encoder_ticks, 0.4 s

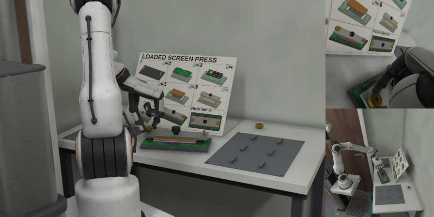R joints -50 4 120 -67 69 89, 473 272 67, 5 -3 -100, 86 -50 6, 10, tips 13 44 177, 28 86 179, 10 63 98, -14 59 88, -30 58 79. Torso joints 433. Base. Camera -497 -710 519, 70 66 -27, 68 -73 -3
1478,2097,3417,1281,2828,3063,10,13,44,177,28,86,179,10,63,98,-14,59,88,-30,58,79,433,0,0,2048

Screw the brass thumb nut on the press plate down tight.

1478,2097,3416,1281,2828,3064,14,21,40,177,22,91,178,10,63,98,-14,59,89,-30,58,79,433,0,0,2048
